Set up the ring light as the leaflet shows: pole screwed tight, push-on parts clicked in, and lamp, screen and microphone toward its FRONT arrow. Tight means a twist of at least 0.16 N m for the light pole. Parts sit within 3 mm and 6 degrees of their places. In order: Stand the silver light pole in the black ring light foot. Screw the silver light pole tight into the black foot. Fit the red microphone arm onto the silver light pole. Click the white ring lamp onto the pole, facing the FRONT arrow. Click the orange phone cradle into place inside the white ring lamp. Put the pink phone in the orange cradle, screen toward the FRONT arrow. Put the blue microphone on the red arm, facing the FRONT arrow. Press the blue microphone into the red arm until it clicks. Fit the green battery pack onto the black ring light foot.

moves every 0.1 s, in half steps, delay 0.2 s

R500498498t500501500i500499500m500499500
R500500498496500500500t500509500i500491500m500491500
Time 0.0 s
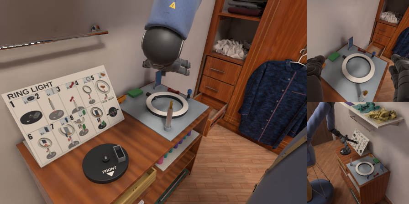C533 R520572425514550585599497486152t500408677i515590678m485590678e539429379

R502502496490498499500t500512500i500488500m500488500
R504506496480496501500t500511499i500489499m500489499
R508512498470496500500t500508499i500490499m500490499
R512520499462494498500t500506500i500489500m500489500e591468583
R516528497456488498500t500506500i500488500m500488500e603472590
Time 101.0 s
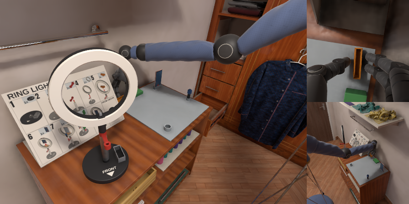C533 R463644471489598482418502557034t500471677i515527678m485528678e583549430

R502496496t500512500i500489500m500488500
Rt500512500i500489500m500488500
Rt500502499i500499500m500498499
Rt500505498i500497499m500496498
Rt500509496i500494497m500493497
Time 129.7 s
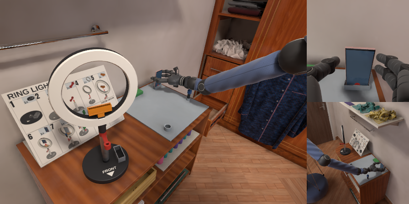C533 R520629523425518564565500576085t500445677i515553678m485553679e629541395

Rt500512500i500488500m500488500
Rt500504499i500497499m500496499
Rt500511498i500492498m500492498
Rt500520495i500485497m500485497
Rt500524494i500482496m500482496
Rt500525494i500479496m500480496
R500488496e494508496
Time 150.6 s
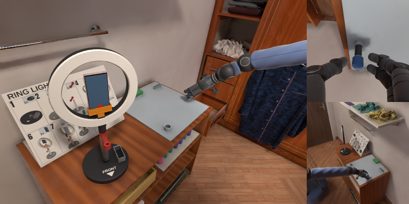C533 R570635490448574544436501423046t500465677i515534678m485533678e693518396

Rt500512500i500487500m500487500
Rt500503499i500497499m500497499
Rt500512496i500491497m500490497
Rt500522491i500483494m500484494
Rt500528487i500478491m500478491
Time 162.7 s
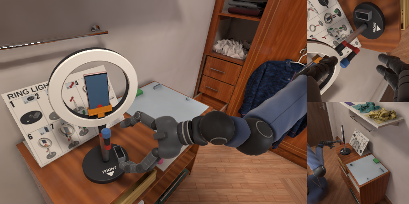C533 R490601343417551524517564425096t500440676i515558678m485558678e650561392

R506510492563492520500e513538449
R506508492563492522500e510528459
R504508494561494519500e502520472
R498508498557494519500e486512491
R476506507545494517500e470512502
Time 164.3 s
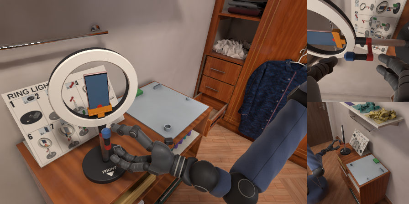C533 R483604346407499536499600501096t500440676i515558678m485558678e642574379

R471498510500502498500
R473496511
R482496505
R492498502
R498498498
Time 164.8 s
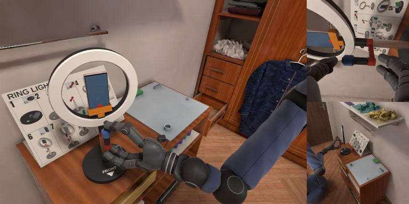C533 R476603349407500537500600501096t500440676i515558678m485558678e638575380

hold
Rt500506500i500496500m500495500
Rt500513500i500488500m500488500
Ri500488500m500488500
Rt500511500i500488500m500488500
Rt500502500i500498500m500498500
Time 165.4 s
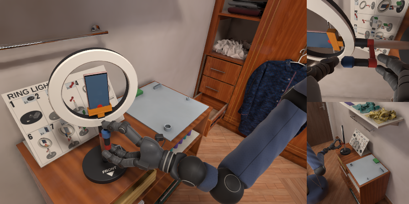C533 R475604349407500537500600501080t500448676i515551678m485551678e638575380

Rt500513498i500491499m500491499
Rt500526495i500482497m500482497
Rt500534492i500474496m500474496
Ri500474496
Rt500535492i500471495m500471495
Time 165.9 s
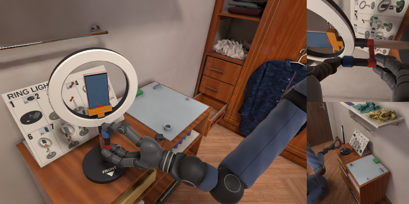C533 R475604349407500537500600500075t500452676i515549678m485548678e638575380

hold
hold
Rt500534491
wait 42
Rt500526495i500478497m500478497
Rt500509499i500492499m500492499
Rt500499500i500501500m500501500
Rt500498500i500502500m500502500
Rt500497500i500503500m500503500
Rt500497500i500504500m500504500
Rt500492500i500508500m500508500
Ri500506500m500506500
Ri500502500m500502500
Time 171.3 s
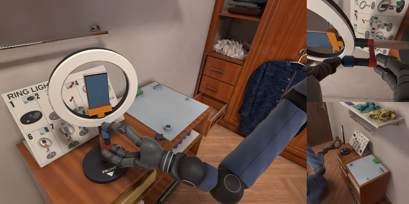C533 R475604349407500537500600500083t500448676i515554678m485553678e638575380

Ri500499500
hold
hold
R514498493
R531498486
R551498477e534488502
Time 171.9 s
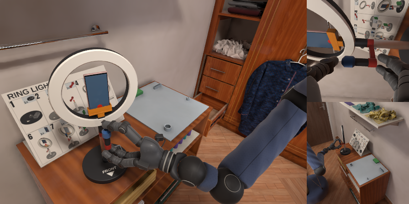C533 R476604349407500537500600501093t500442676i515557678m485557678e639575380

R567500478496500498500t500496500i500504500m500504500e544482504
R572518508480504493500t500493500i500507500m500507500e553470515
R561538548463510486500m500507500e552454533
R539550584451512481500e539436554
R518552605445514479500e524422571
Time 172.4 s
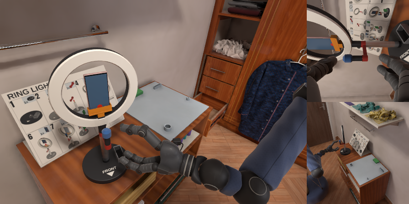C533 R493608351409511539506599486104t500436676i515562678m485562678e650569383

R506548614445516479500
R501540616447518481500e524418565
R500532610453518481500e523424555
R498524606459518484500
R492518610461520486500
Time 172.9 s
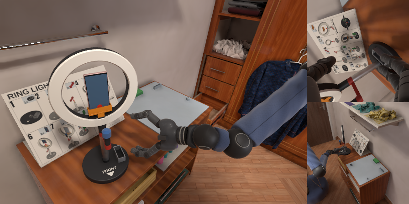C533 R495622381419545539515578440106t500435676i515564678m485564678e656550399

R485514615463524486500
R483508623465526486500
R479498625469528488500
R479494627471532488500
R479492625471534488500
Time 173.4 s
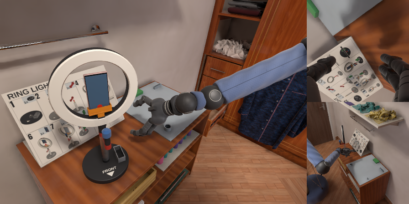C533 R491627413434565538505554416106t500435676i515564678m485564678e652535412

R481490627469536488500
R485490627469536488500
R489490628469538488500
R493490630467540486500
R495490630467542486500e399506518
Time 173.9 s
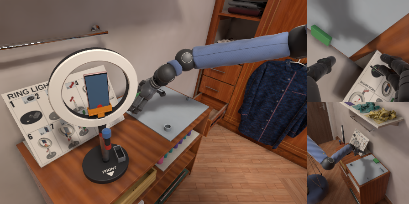C533 R487626449453580536478529407106t500435676i515564678m485564678e638534417

R497490630467544486500
R499492624469542486500
R500496610471538486500
R500504598475534489500
R494526574482526491500
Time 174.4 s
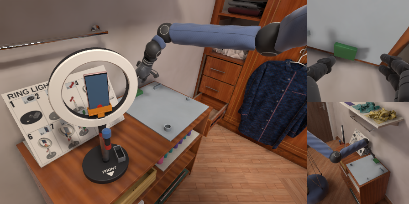C533 R487625483473594523446505416106t500435676i515564678m485564678e610534421

R491548548490516493500
R491550524498508496500
R493534510
R496516500
hold
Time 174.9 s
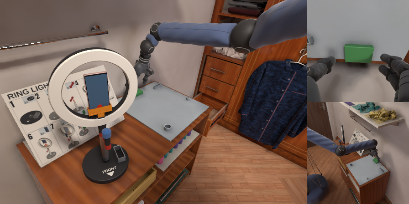C533 R485635496480597516435499424106t500435676i515564678m485564678e591533420

hold
hold
R498508498
R496520500
R492530500500498500500
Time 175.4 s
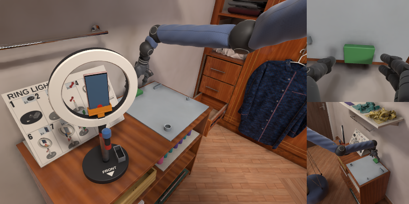C533 R484636496481597517435500424106t500435676i515564678m485564678e591534420

R492534500
R494530500
R496520500
R498508498
hold
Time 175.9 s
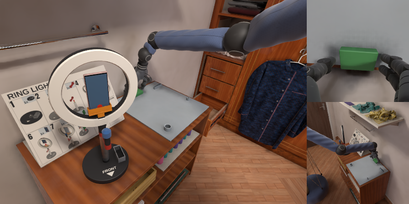C533 R482646497481597516436500423106t500435676i515564678m485564678e585536418

hold
Rt500509500i500496500m500496500
Ri500488500m500488500
Ri500488500m500488500
Rt500506500i500495500m500495500
Ri500495500m500496500
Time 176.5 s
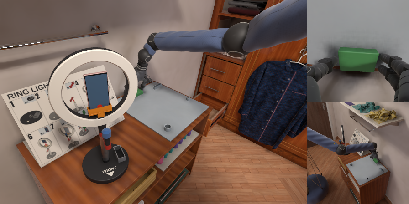C533 R482646497480597516436500423096t500442676i515561678m485560678e585536418

Rt500496500i500498500m500497500
Rt500500501i500494500m500493500
Rt500506500i500491500m500490499
Rt500509500i500491500
R504492496t500512499i500489499m500488499
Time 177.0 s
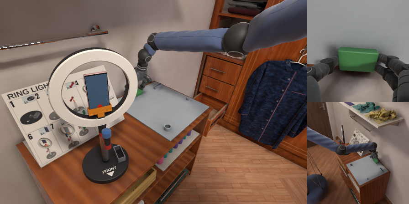C533 R482646497480597516436500423088t500443677i515554678m485552678e585536418

R508488492i500489499m500487499
R515488483t500513499
R523490475i500490500
R528492474
R525496475
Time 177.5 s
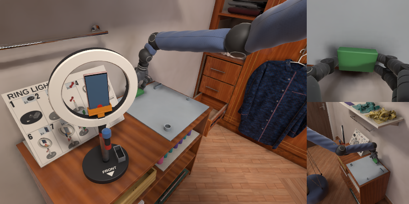C533 R485645495481597517436500424085t500443677i515551678m485551678e591537418

R515500483
R508506492t500509500i500493500m500491500
Rt500503500i500498500m500497500
Rt500499500i500501500m500501500
Rt500498500i500502500m500502500
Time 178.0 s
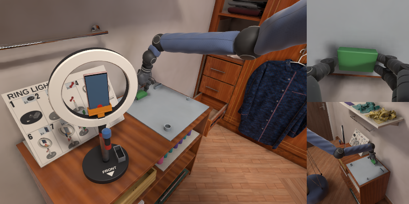C533 R489646491480597517436500423085t500443677i515551678m485551678e596538418

Rt500497500i500504500m500504500
Rt500496500i500505500m500504500
Rt500494500i500512500m500509500
Rt500497500i500513500
Rt500499500i500513500
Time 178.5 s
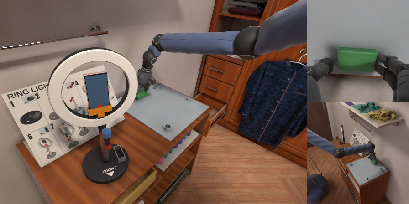C533 R489646491480597516436500423096t500437677i515554678m485556678e596538418

Rt500501500i500509500
hold
hold
hold
R502484494i500502500
R504470492500498500500t500505500i500499500m500496500
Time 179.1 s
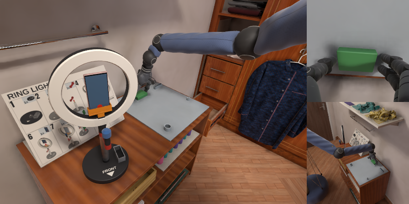C533 R489646491480597516436500423104t500437677i515565678m485561678e596538418

R503460490502486500500t500513500i500489500m500488500
R499462488502472498500t500511500i500488500m500488500
R493474488502458496500i500488500m500490500
R486486491502446494500t500503500i500489500
R487494489504440492500t500502500i500495500m500497500
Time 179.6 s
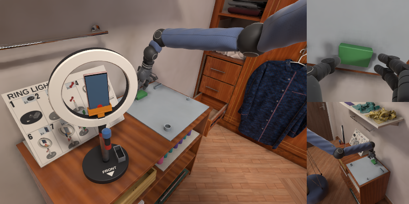C533 R489639489479597514452502413082t500448677i515555678m485550678e599534420

R491494489509440490500t500503500i500495500
R499496490511440489500i500498500m500497500
R505494490513440489500t500502500i500498500m500499500
R513494491517440487500t500505500i500497500m500496500
R519490491519442487500t500501500i500499500m500501500
